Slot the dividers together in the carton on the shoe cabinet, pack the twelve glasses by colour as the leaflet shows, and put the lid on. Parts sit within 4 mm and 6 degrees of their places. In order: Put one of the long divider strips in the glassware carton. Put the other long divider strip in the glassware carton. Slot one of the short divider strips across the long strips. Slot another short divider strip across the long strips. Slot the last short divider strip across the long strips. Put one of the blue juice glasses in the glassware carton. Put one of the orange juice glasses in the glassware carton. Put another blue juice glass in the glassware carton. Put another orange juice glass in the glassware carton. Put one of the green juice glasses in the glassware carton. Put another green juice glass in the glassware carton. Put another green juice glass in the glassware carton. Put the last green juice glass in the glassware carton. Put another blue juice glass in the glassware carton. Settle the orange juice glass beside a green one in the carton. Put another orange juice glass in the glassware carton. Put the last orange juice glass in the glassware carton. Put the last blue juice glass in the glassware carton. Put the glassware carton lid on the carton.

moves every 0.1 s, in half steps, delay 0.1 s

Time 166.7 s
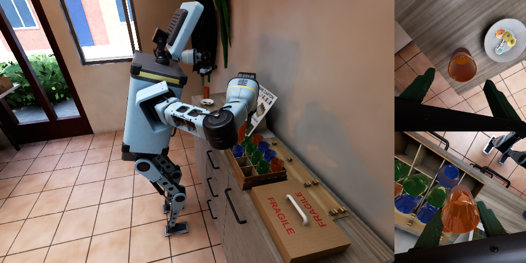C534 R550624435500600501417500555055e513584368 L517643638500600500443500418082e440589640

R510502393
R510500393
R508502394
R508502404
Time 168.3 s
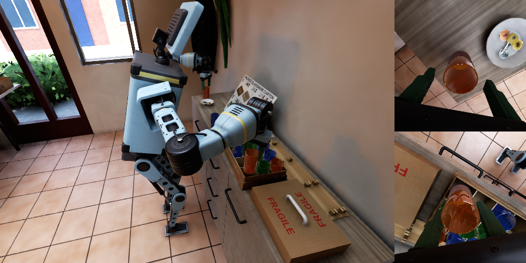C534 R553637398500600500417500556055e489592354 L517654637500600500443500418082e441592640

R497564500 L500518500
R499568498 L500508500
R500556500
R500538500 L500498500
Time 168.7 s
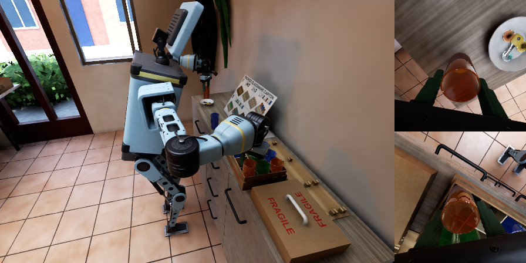C534 R553651398500600501417500556055e489594354 L517656637500600500443500418055e441592640

R500522500 L500488500
R500512500 L500472500500500500492
R499508498498500501500 L501448494
R499508498498500501515 L500424487
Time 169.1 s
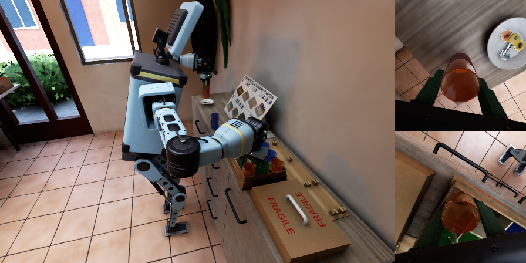C534 R553653399501600500417500556055e489594354 L517650637500600500443500418055e440591640

L503408470
L504408452
L506422431e520472497
R500498500 L507442412
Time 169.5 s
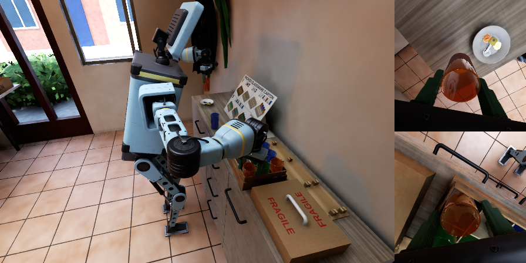C534 R553654398500600500417500556070e489594354 L518632627500600500443500418055e442587639

R500490500 L507462400
R503478500 L510480393
R501458502 L508492391
R501438502 L508496391
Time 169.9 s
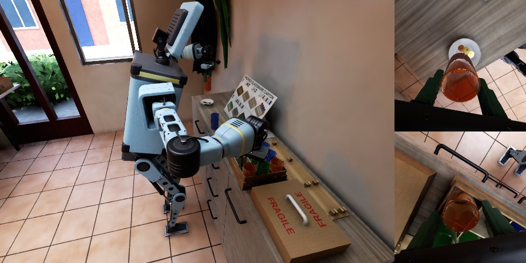C534 R553649398500600500417500556070e489593354 L520626604500600500443500418055e451583638

R500420500 L508498391500498500500e563478480
R501412502 L507498390e566472475
R503418500 L508498391e570474470
R503430500501500502500 L507498390e577478462
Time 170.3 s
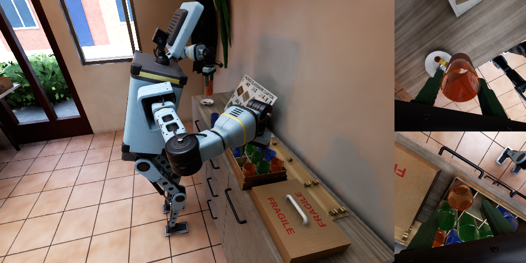C534 R553631398501600499417501556070e490592355 L522626580500600501444501417055e466578633

R503452500 L508498391e578478457
R504470502 L508496391e579476448
R503486500 L509496388e580476440
L507498390e578478434
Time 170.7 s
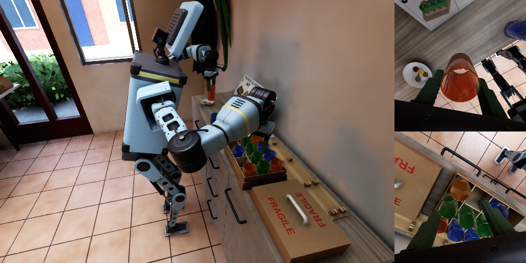C534 R554624399500600500417500556070e493590356 L524626556500600501444501417055e483573622

L508496391e573480430
L508496394e570482423
L508494401e558482427
L505498414498498501500e547486432
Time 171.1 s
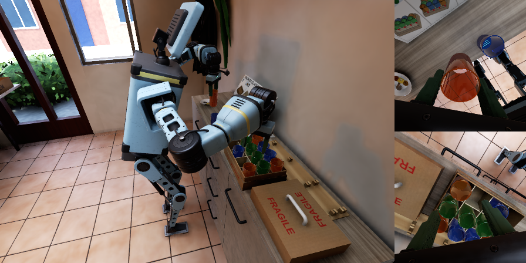C534 R554624398500600500417500556070e493591356 L525625533500600501444501417055e498569605

L504498439e530490453
L504500465e517496472
L501500484e508498487
Le503504498
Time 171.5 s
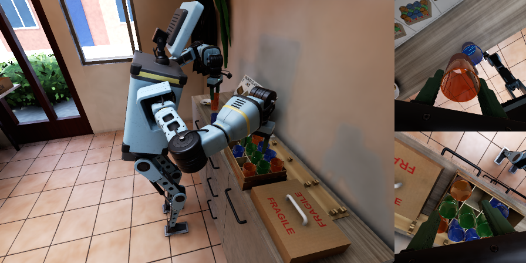C534 R554624398500600500417500556070e493590356 L526625524500600500445500417055e503567598

hold
hold
L500498500
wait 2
L502498499
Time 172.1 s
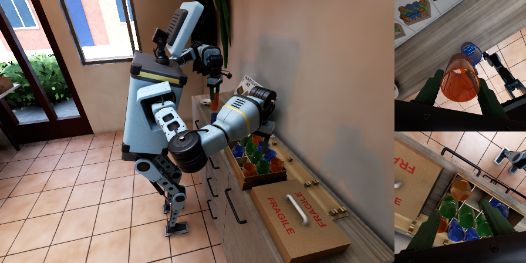C534 R554624398500600500417500556070e493590356 L526625524500600500445500417055e503568598

hold
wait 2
B500499500
B500496500
B500492500
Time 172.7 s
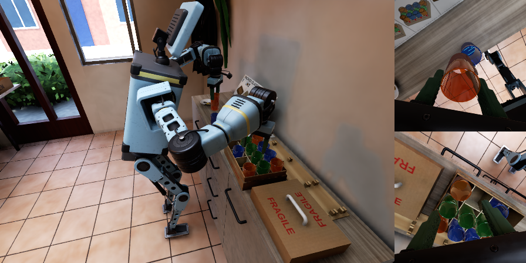C534 R554624398500600500417500556070e493590355 L526625524500600500445500417055e503568597

B500488500
B500485500
B500481500
B500478500
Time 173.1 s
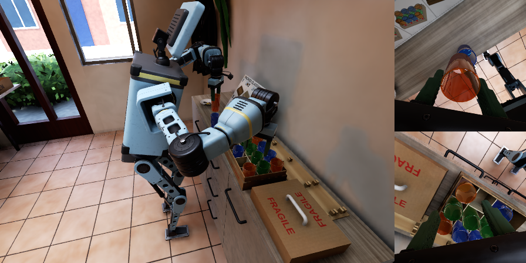C534 R555624393500600500417500556070e494590349 L527625518500600500445500417055e505568591

B500475500
B500472501
B500469501
B500466500
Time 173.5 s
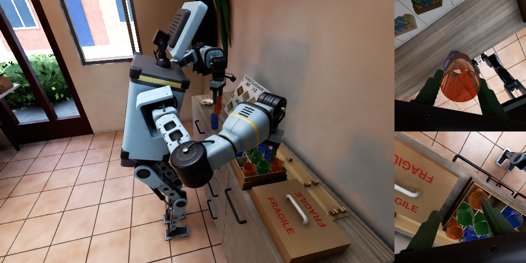C534 R558624382500600500417500555070e497590337 L530625507500600500445500417055e507568579

B500465500
B500463500
B500462500
B500462500
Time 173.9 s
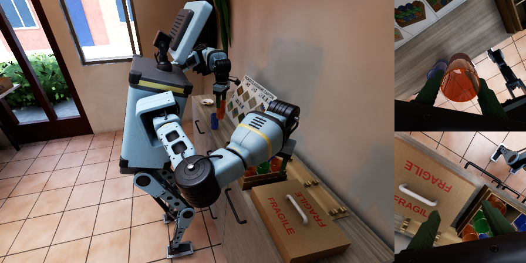C534 R561624367500600500417500555070e501590322 L534625492500600500445500417055e511568564

B500462501
B500462501
B500463500
B500464500
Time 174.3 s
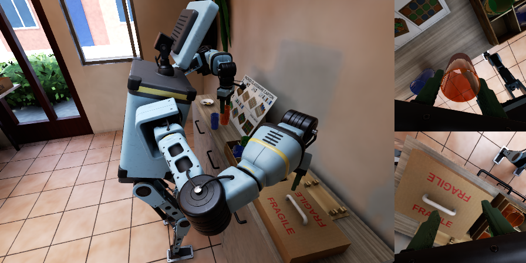C534 R565624351500600500417500555070e505590306 L537625476500600500445500417055e515568548

B500464500
B500466500
B500469500
B500471501
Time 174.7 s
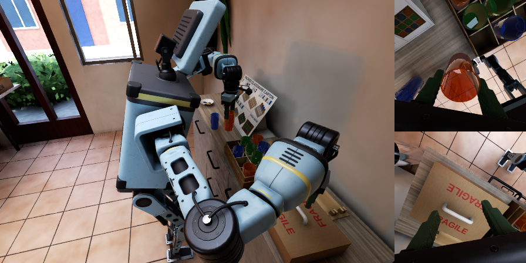C534 R569624336500600500417500555070e508590291 L541625461500600500445500417055e518568533

B500474501
B500477500
B500481500
B500484500
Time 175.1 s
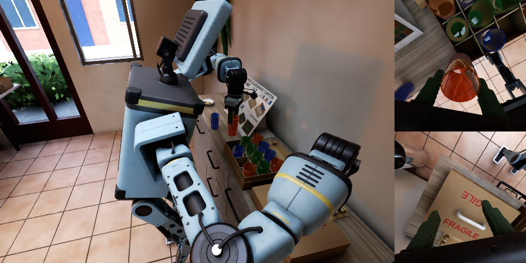C534 R571624325500600500417500555070e510590281 L543625450500600500445500416055e520568523

B500488500
B500492500
B500496500
hold
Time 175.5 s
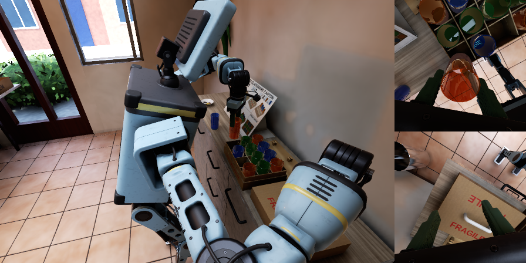C534 R572624321500600500417500555070e511590277 L544625446500600500445500416055e521568519

hold
L502512499500504500500
L502526493500506500500
L502546493
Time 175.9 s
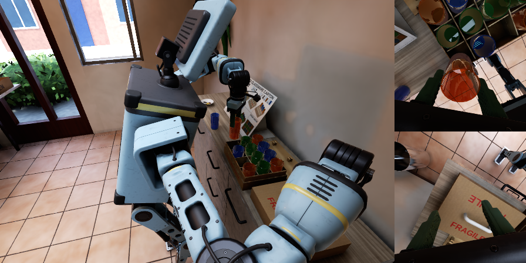C534 R572624321500600500417500555070e511590278 L544627446500600500444500417055e522569519

L500562497
L500564500
L501560502
L500564500
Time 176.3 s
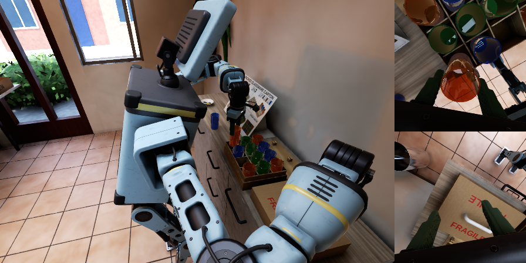C534 R572624321500600500417500555070e511590277 L545639445500600500443500418055e524576519

L500570500
L500558500
L500540500e505516496
L500524500
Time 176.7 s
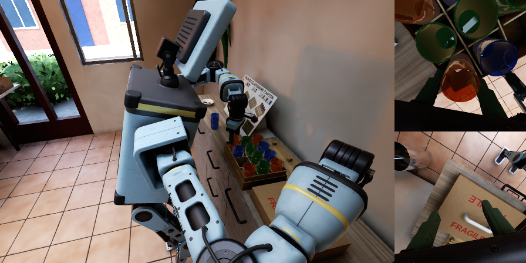C534 R572624321500600500417500555070e511591277 L545652445500600500443500418055e526583518

L500514500
hold
L500502500502500499515
hold
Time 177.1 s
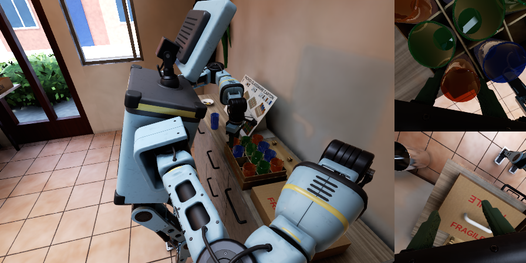C534 R572624321500600500417500555070e511591277 L544655445500600500443500418055e526584518

hold
hold
hold
hold
R502502506500496500475 L500486500
